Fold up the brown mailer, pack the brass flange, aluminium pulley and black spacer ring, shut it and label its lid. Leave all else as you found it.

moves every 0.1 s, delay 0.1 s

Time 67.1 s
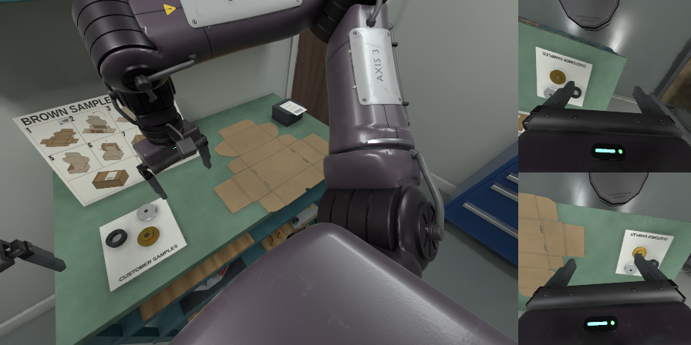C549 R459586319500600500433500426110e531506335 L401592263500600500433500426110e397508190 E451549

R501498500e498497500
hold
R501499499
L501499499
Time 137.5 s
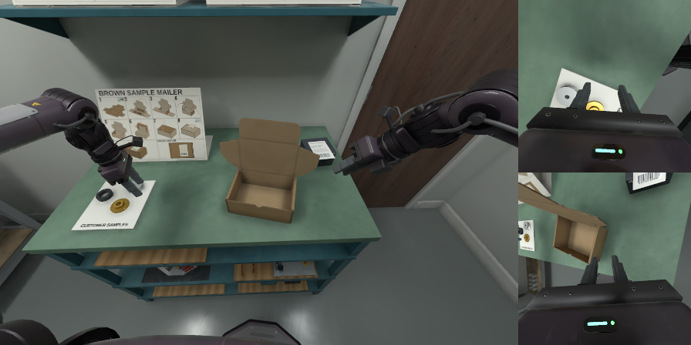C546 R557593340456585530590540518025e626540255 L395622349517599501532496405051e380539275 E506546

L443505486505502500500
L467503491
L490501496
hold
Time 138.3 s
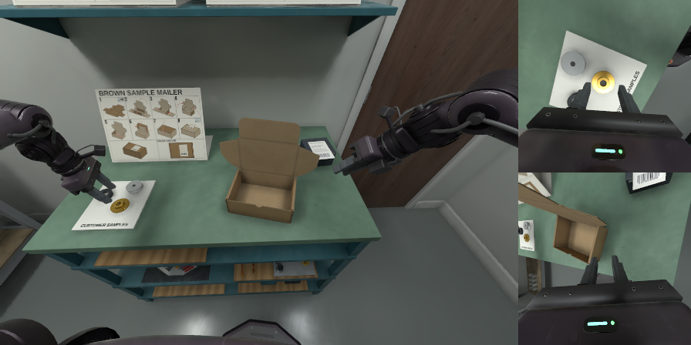C546 R557593340456585530590540518025e626540255 L379624345517598505530500405051e377542269 E506546

L502497499
hold
hold
hold
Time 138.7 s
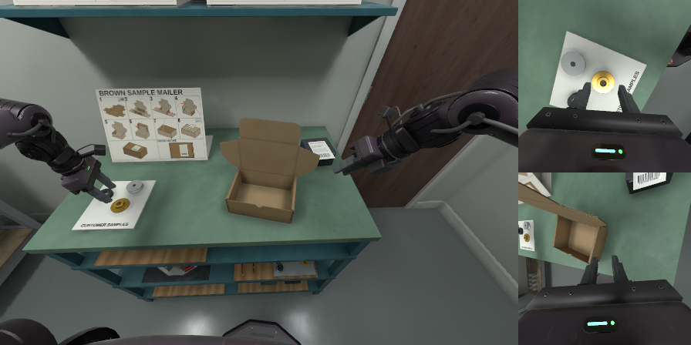C546 R557593340456585530590540518025e626540255 L379624345517598505530500405051e377542269 E506546

hold
L500505499500499501500
L500511499
L501513500
L501512500
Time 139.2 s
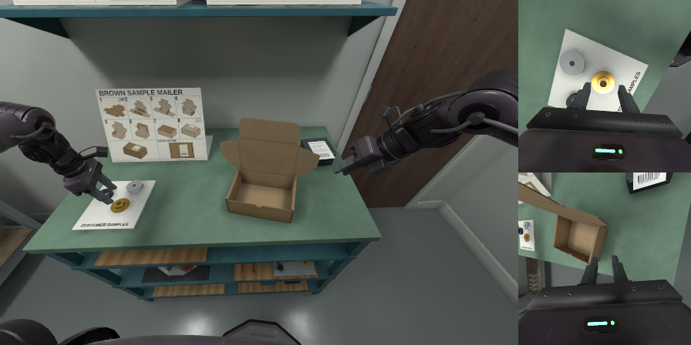C546 R557593340456585530590540518025e626540255 L379628346516599505531500405051e377543270 E506546

L501513500501499500500
L501514499
L500514498
L500513499
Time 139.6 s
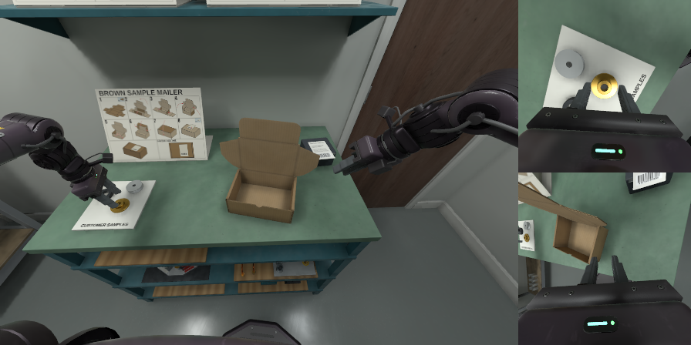C546 R557593340456585530590540518025e626540255 L379634346516599506532500405051e377545271 E506546

L501508499
hold
hold
hold
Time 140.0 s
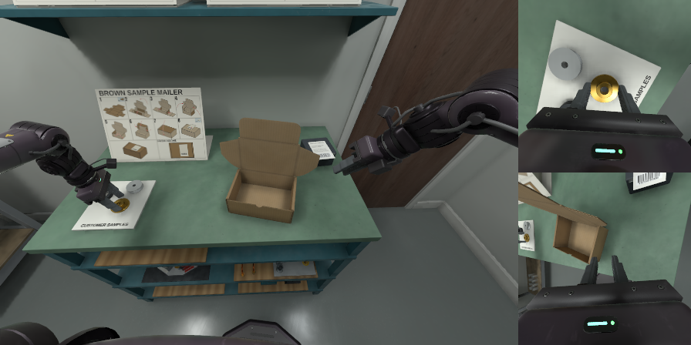C546 R557593340456585530590540518025e626540255 L379637346516599506532500405051e378545271 E506546

L501498499500500500460
L501499499500500500460
L500499499500500500460
hold
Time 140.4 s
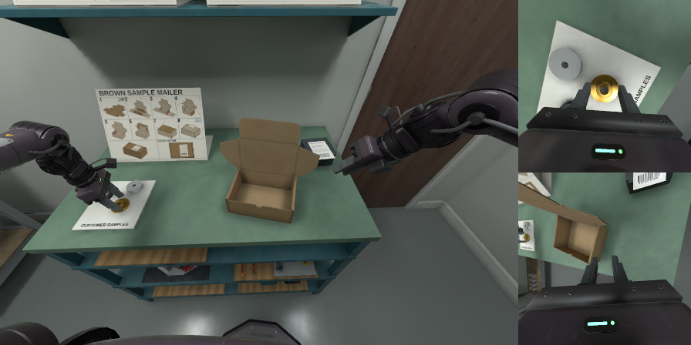C546 R557593340456585530590540518025e626540255 L379637346516598506532500405047e378545271 E506546

L501499498500500500460
L501499498500500500468
hold
hold
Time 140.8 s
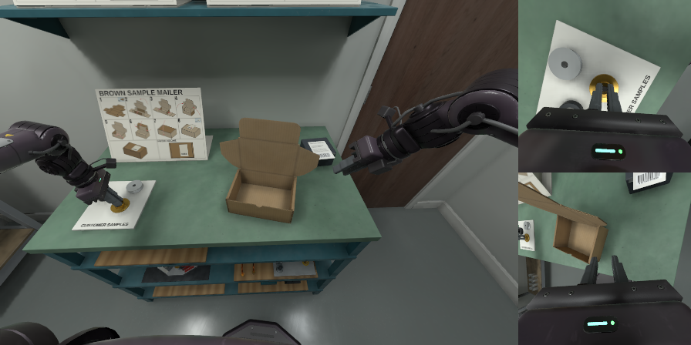C546 R557593340456585530590540518025e626540255 L379637346517598505532500405000e378545271 E506546

hold
hold
L501495499
L501488499
L515484504500502500500
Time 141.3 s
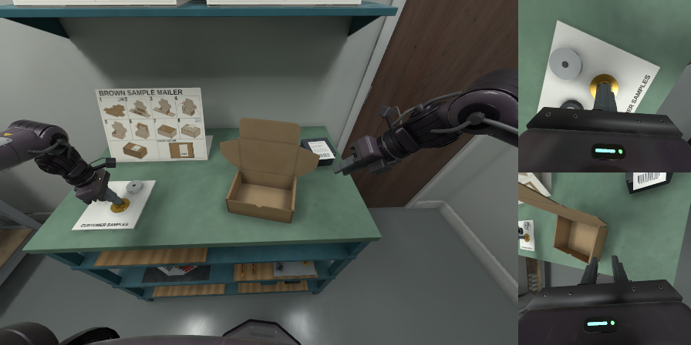C546 R557593340456585530590540518025e626540255 L379635346516598505532500405000e377545271 E506546

L540484513500505499500
L559486518499506498500
L567489514499506496500
L568490508499506495500
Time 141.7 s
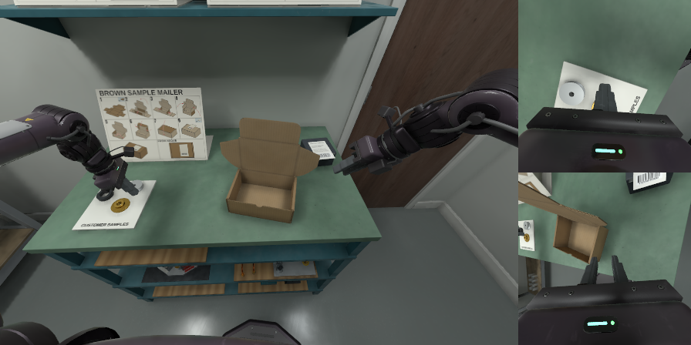C546 R557593340456585530590540518025e625540255 L405629353521598503523498403000e381542277 E506546

L567488502499506494500
L566487497499506494500
L566487494499506495500
L566487491499506496500
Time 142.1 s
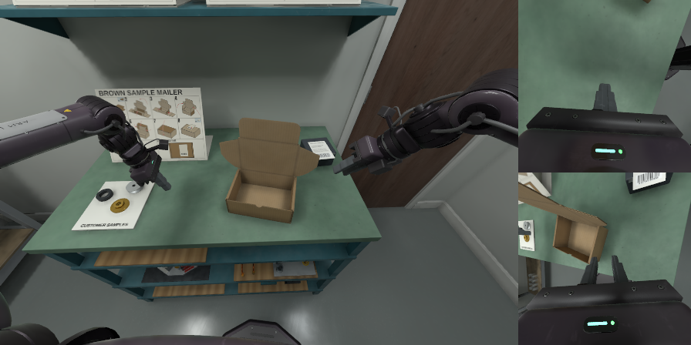C546 R557593340456585530590540518025e626540255 L434624352528596498513495401000e386541284 E506546

L566487489500507498500
L565486488502509500500e520490520
L565486486502510501500e524488522
L564488486502510503500e531488526
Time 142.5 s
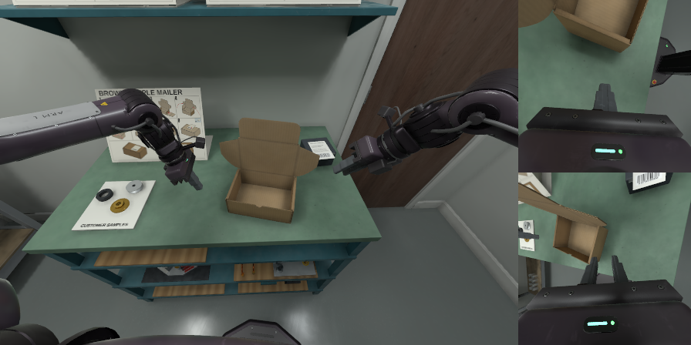C546 R557593340456585530590540518025e625540255 L459619347528596497502496400000e394537292 E506546

L564491488503510504500
L561500497503511505500
L555514509502511505500
L541531520502509504500
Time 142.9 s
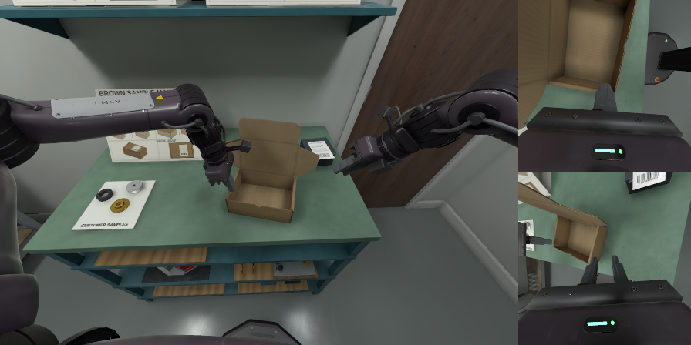C546 R557593340456585530590540518025e625540255 L489621347519598496484499401000e414534305 E506546

L520548525502506502500
L504546520501503501500
L497528509
L496514502
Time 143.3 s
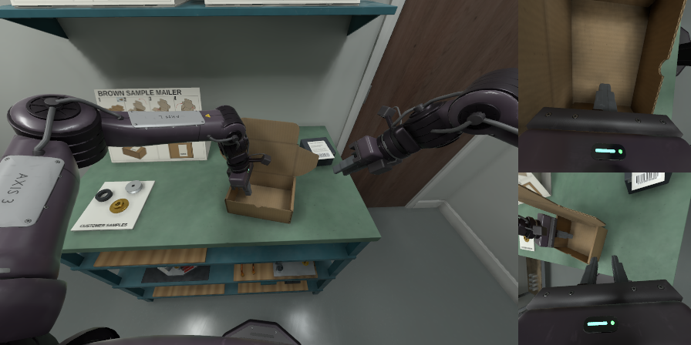C546 R556593340456585530590540518025e625540255 L492637354517599496479500402000e426542310 E506546

L497510499
L498508499
L499504499
hold
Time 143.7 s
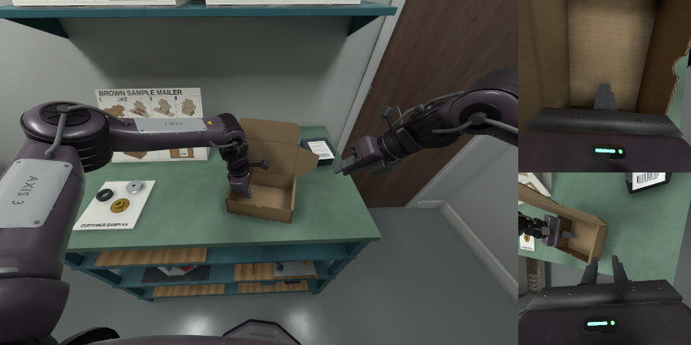C546 R557593340456585530590540518025e625540255 L492640354517599497480500402000e426544311 E506546

hold
hold
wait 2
L498499500
hold
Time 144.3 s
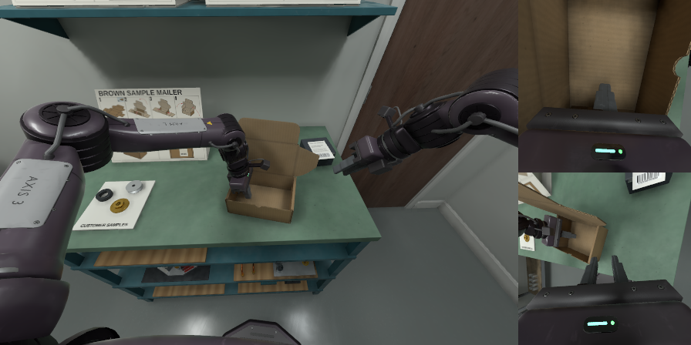C546 R557593340456585530590540518025e625540255 L491640354517599497480500402000e426544311 E506546

hold
L498500499
hold
L499500499500500500540
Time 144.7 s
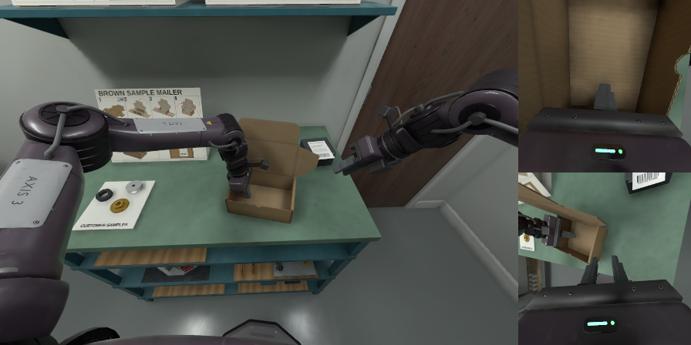C546 R557593340456585530590540518025e625540255 L491640354517599497480500402000e426544311 E506546

L499499499500500500540
L499499499500500500540
L499499499500500500540
L500499498500500500535
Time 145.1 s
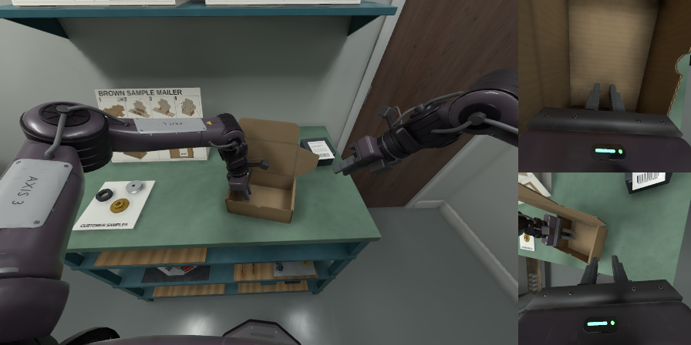C546 R557593340456585530590540518025e625540255 L491640354517599497480500402030e426544311 E506546

hold
L499499499
hold
L499498499
L499490499
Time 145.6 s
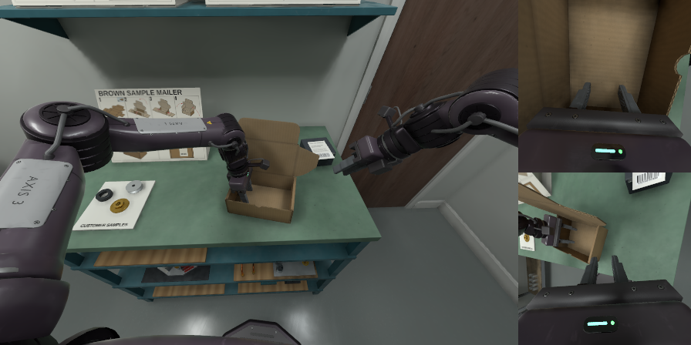C546 R557593340456585530590540518025e625540255 L491640354516599496480500402051e426543311 E506546

L497478497
L486461491501497500500
L472448484501495501500
L455453481501496502500e460475477
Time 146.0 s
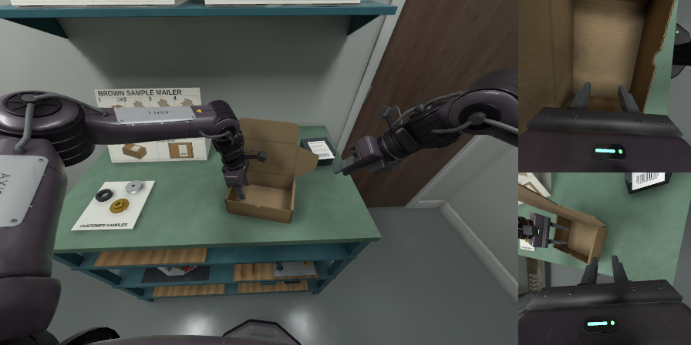C546 R557593340456585530590540518025e625540255 L483622350516599499484501401051e417536307 E506546

L441468483501497502500e456482472
L432485490501497502500
L429499496500497502500
L428510500500496502500
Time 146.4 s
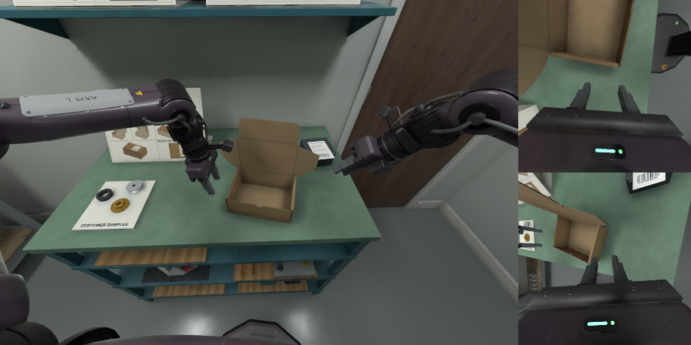C546 R557593340456585530590540518025e625540255 L454617347513599501489503401051e398532294 E506546

L429514503501494501500
L430515504501491500500
L430515504500489500500e480509478
L430514502499487499500
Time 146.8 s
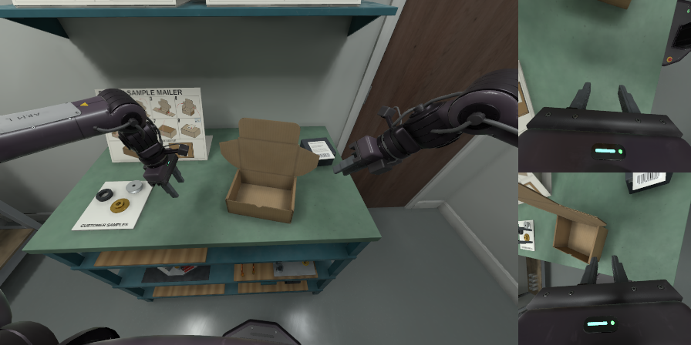C546 R557593340456585530590540518025e625540255 L427623349513599503501503400051e385537282 E506546

L431510501499486498500
L430506498499485498500
L429502494499485499500
L431500489499488499500
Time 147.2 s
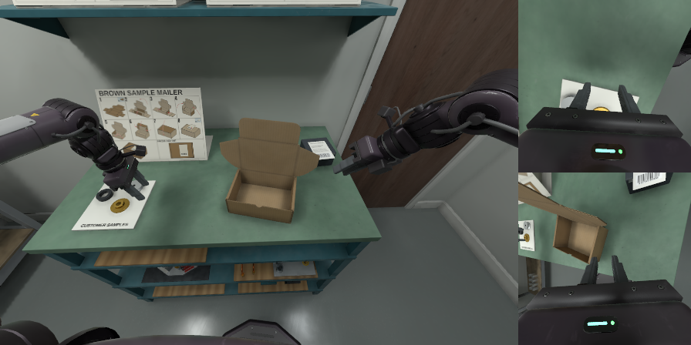C546 R557593340456585530590540518025e626540255 L392626348516599505525500403051e379542273 E506546

L437498486500491499500
L462498490500495500500
L489499496
hold
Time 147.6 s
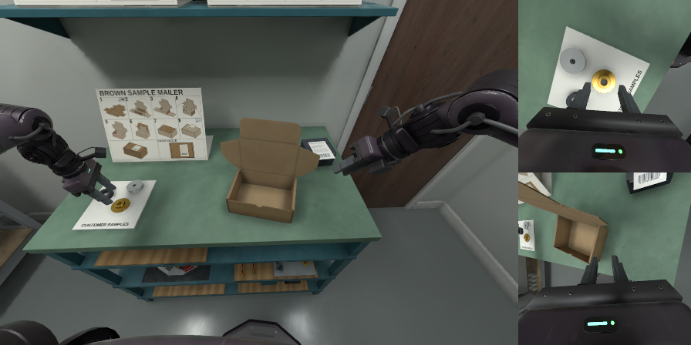C546 R557593340457585530590540518025e626540255 L378626346517598505531500405051e377544270 E506546

L503498500
hold
hold
hold
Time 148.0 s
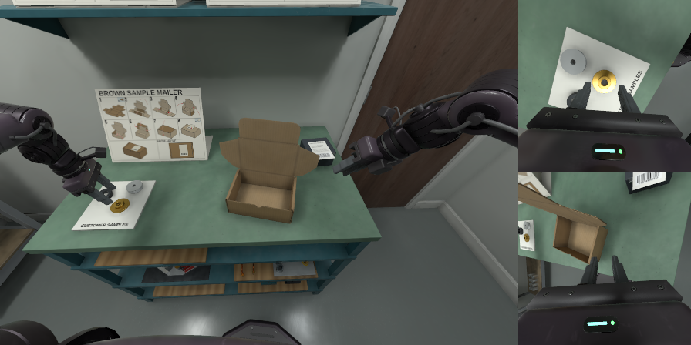C546 R557593340456585530590540518025e626540255 L378626346516599505531500405051e377544269 E506546

L503498499
L503498499
hold
hold
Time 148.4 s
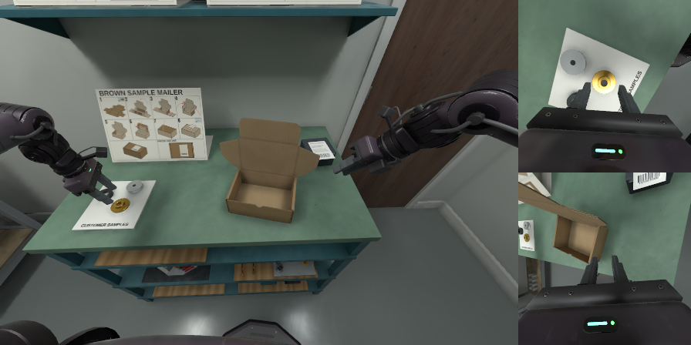C546 R557593340456585530590540518025e626540255 L378626346516599505531500405051e377544269 E506546

hold
L501505499
L501510499
L501512500
L501512500
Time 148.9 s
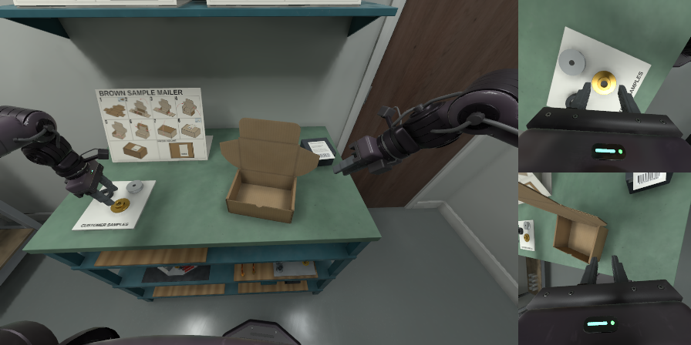C546 R557593340456585530590540518025e626540255 L378630346516599505531500405051e377545270 E506546

L501513499
L501514498
L501515499
L501513499
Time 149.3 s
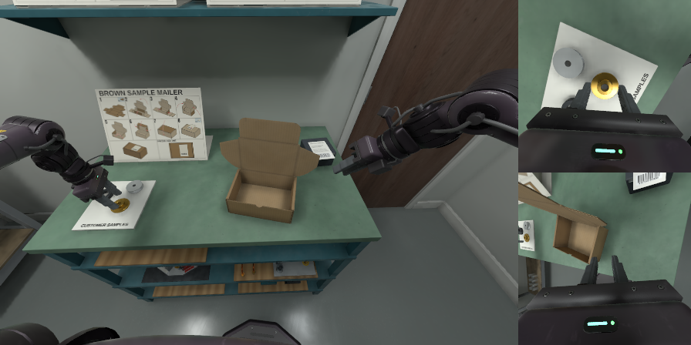C546 R557593340456585530590540518025e626540255 L378636346516599505531500405051e378546271 E506546

L501508499
hold
hold
L500499498500500500460
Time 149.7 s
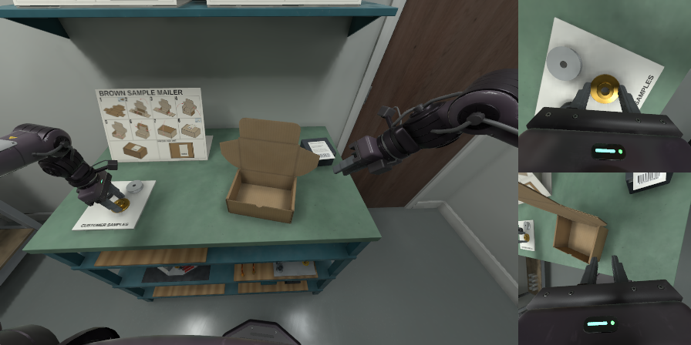C546 R557593340456585530590540518025e626540255 L378639346516598505531500405051e378547272 E506546

L500499498500500500460
L500499498500500500460
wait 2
L501499499500500500463
hold
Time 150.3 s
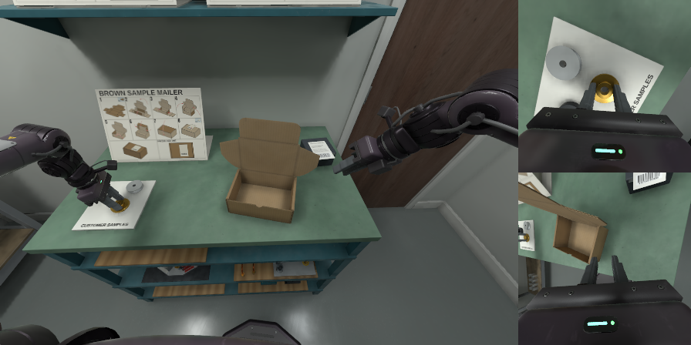C546 R557593340456585530590540518025e626540255 L378639346516599505531500405031e378547272 E506546

hold
L501498499
L501492499
L505484500501500500500
L527476505502502500500
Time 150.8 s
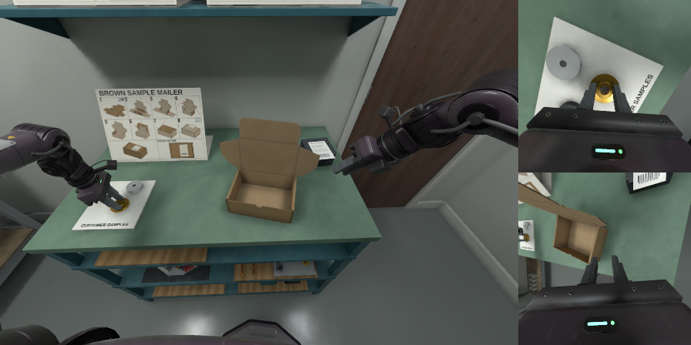C546 R557593340456585530590540518025e626540255 L379636346517598506531500405031e377546270 E506546

R502499498500500500500 L551472509502504499500
L564473509503505499500e504490506
L566477505504506498500
L566480501506506498500
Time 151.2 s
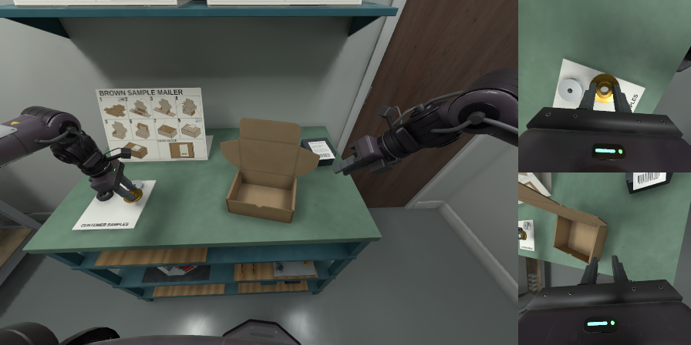C546 R557593340456585529590540518025e625540255 L404625350518598509524505403031e378543271 E506546

L566482497506506497500
L566482494505506497500
L566483492504507498500e510490516
L567484491503508500500e515487523
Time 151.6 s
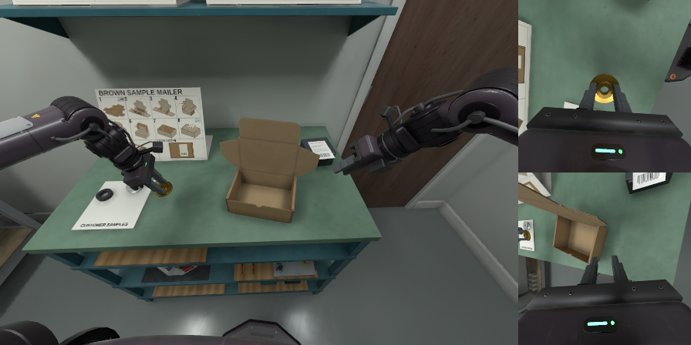C546 R557593340457585529590540518025e626540256 L433618348522596515515512402031e380541274 E506546

L567486491501508501500e521483529
L567489490499509501500
L567490491497510502500
L566495493496510503500
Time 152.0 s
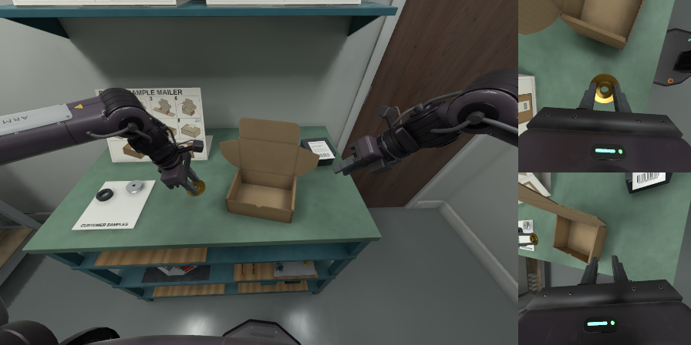C546 R557593340457585529590540518025e625540255 L462613344521597510501510401031e392534289 E506546

L565503497495511503500
L559516508495511502500
L548530519495510502500e560507535
L529545524497508501500e551517527
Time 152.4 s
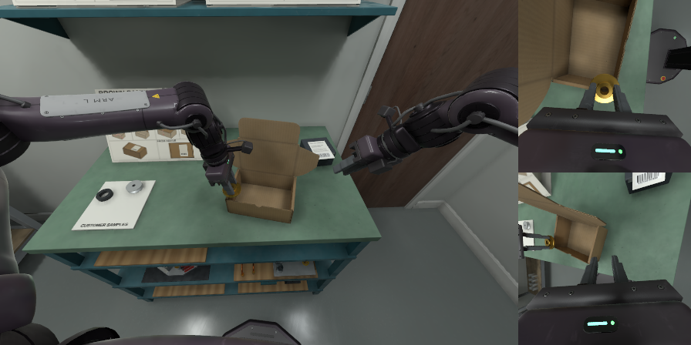C546 R557593340457585529590540518025e625540255 L486618346518598501486503401031e416533306 E506546

L512551524499505500500
L501538515500503500500
L496520505
L496510500
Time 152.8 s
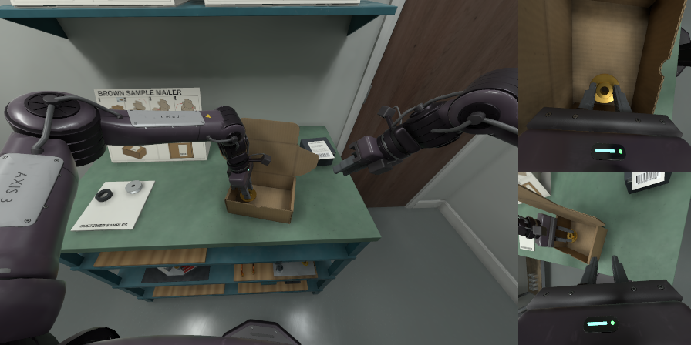C546 R557593340456585529590540518025e625540254 L492637354517599496479500402031e426541310 E506546

L497509498
L498505499
hold
hold
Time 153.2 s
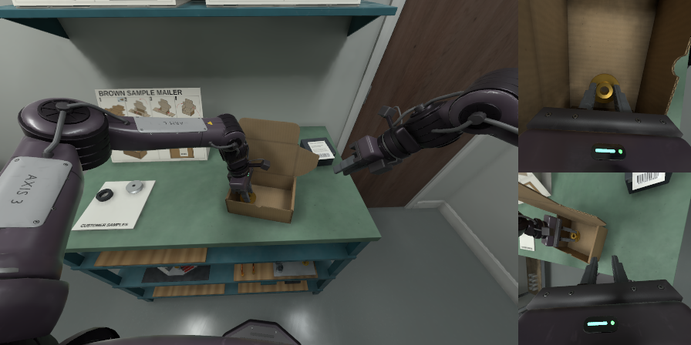C546 R557593340456585529590540518025e625540255 L492640354517599497479500402031e426542311 E506546

hold
hold
hold
L498499499
hold
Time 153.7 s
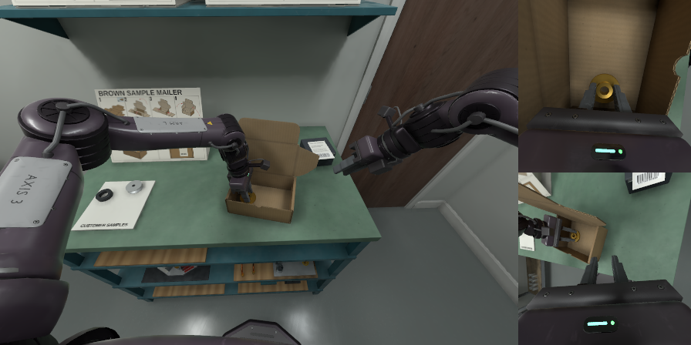C546 R557593340456585529590540518025e625540255 L491640354517599497479500402031e426542311 E506546

L498500499
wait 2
L499500499500500500540
L499500499500500500540
L499500499500500500540
L499500499500500500540
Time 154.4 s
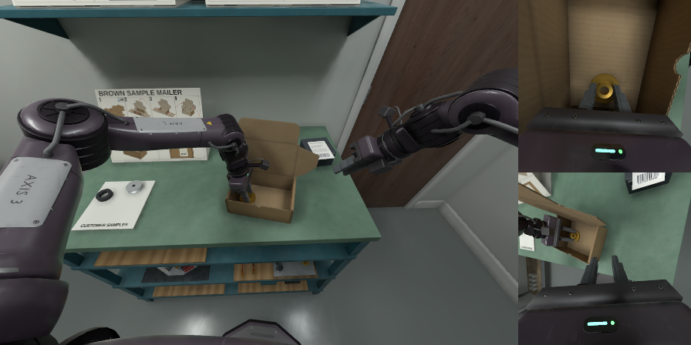C546 R557593340456585529590540518025e625540255 L491640354517599497479500402031e426542311 E506546

L499500499500500500540
L499500499500500500539
hold
hold
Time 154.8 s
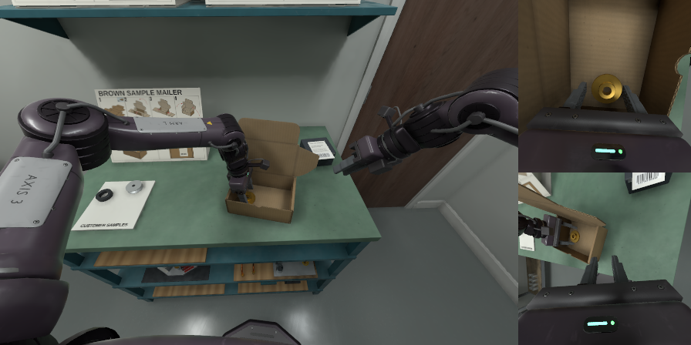C546 R557593340456585529590540518025e625540255 L491640354517599497479500402071e426542311 E506546

hold
hold
L499494499
L499485499
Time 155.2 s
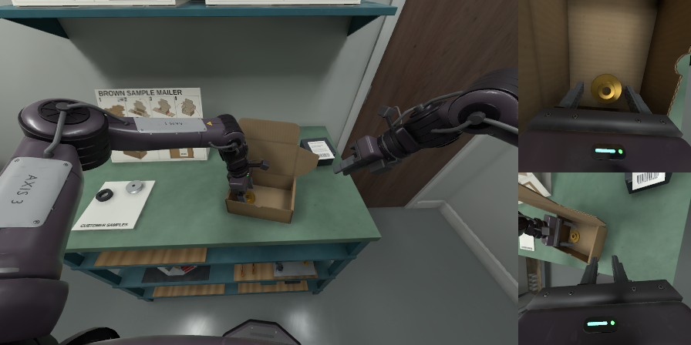C546 R557593340456585529590540518025e625540255 L491640354517599497479500402076e426542311 E506546

L496468496501497499500
L491448492503493499500
L483437491507489498500
L472438491510487497500
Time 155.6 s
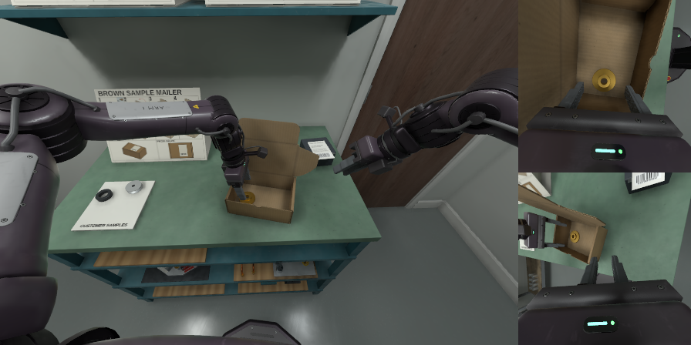C546 R557593340456585529590540518025e625540255 L487620352519598504489506401076e415533305 E506546

L458451497512485496500
L445469508513484495500
L438489518513484494500e452510462
L437505523511485494500
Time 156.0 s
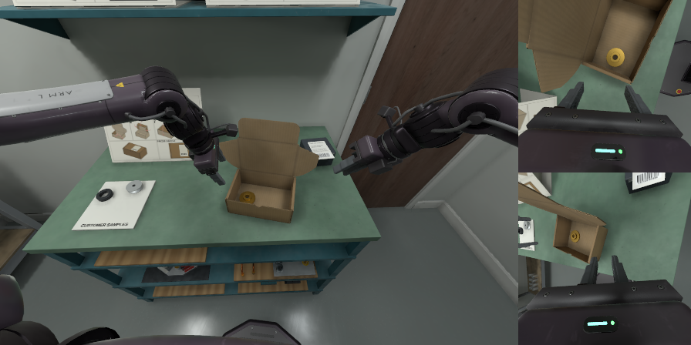C546 R557593340456585529590540518025e625540256 L462606357523592531517527405076e393532289 E506546

L437515523507488495500
L438520522503490496500
L438522521498492498500
L438523518494495500500
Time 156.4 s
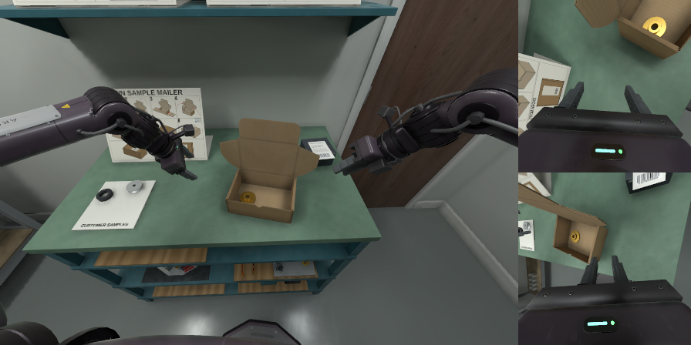C546 R557593340457585529590540518025e625540256 L438613366523591536530528409076e382541279 E506546

L438522515490498501500e507498510
L436521511487499503500
L435516506486499503500
L434515499486499503500
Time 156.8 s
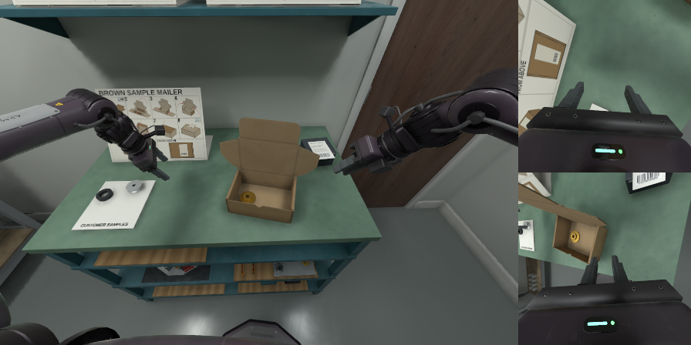C546 R557593340457585529590540518025e625540255 L410623371520596519532512406076e387540285 E506546

L434511492489499503500
L436509484492501503500
L451506484495501502500
L478501491
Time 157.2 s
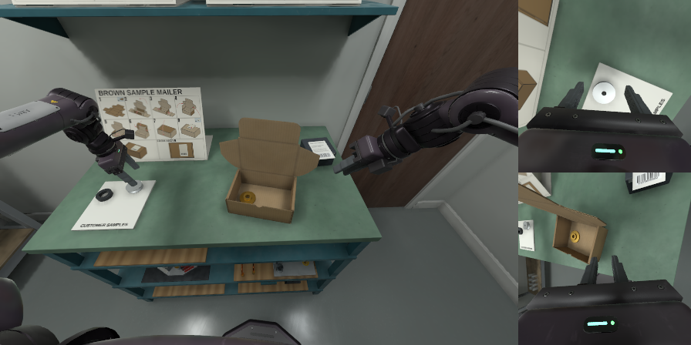C546 R557593340457585529590540518025e626540255 L382627367517598506531500405076e393541292 E506546

hold
L502499498
hold
L501502499
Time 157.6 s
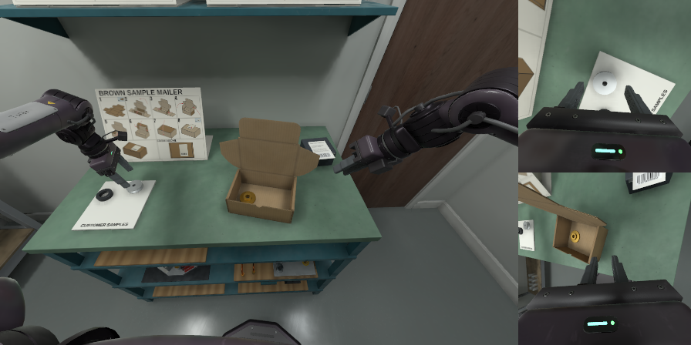C546 R557593340457585529590540518025e625540255 L382627367516599505531500405076e393541292 E506546

L502507499
L503511498500501500500
L503512498
L502512499
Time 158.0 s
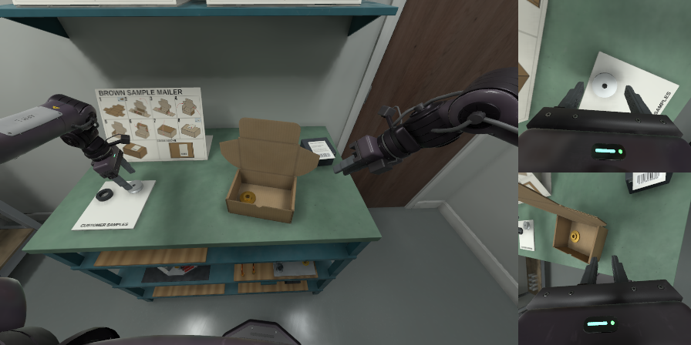C546 R557593340457585529590540518025e626540255 L383632367516598505530500405076e393543292 E506546

L501513499
L501514498
L501514498
L501511498
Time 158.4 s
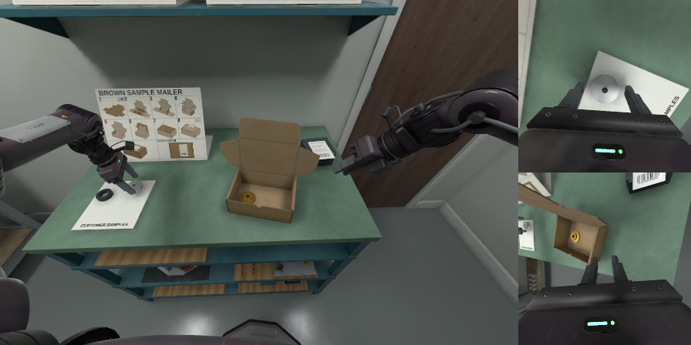C546 R557593340457585529590540518025e625540255 L383639367516599505531500405076e393547293 E506546

hold
hold
hold
hold
hold
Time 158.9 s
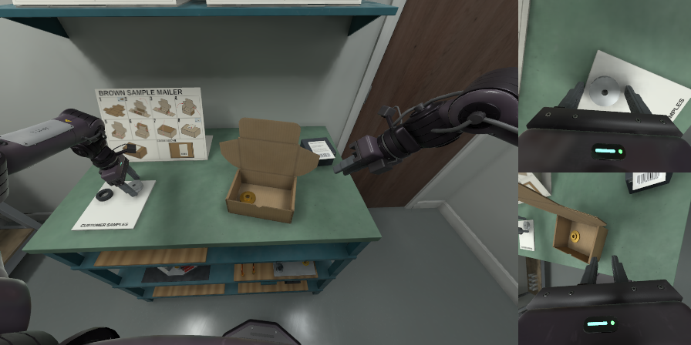C546 R557593340457585529590540518025e625540255 L383640367516598505530500405076e393547293 E506546

L502499498
L503499498
hold
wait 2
L500499498500500500460
